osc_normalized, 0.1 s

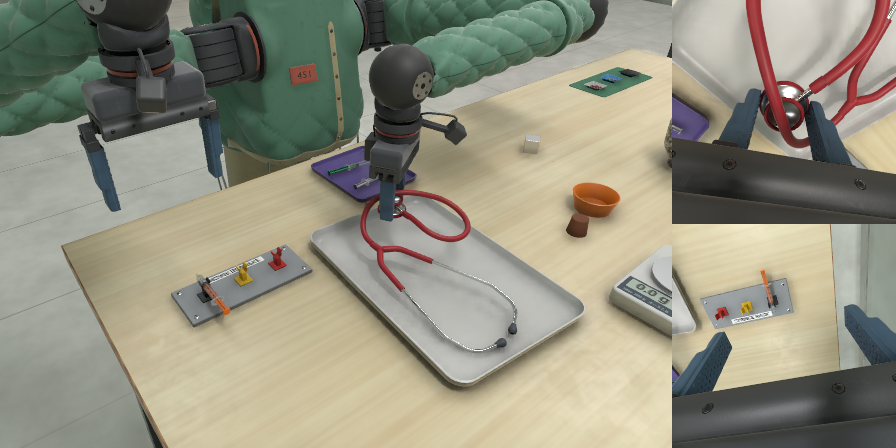R 661 -564 237, 0 0 -100, 0 -100 0, 110. L 669 -220 76, 0 0 -100, 53 -85 0, 45. Camera 1196 -718 545, -66 48 -58, 59 80 0

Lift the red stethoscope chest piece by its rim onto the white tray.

[0.000, 0.000, 0.000, 0.000, 0.000, 0.000, -1.00, 0.016, 0.001, 0.092, 0.000, 0.000, 0.000, 0.35]
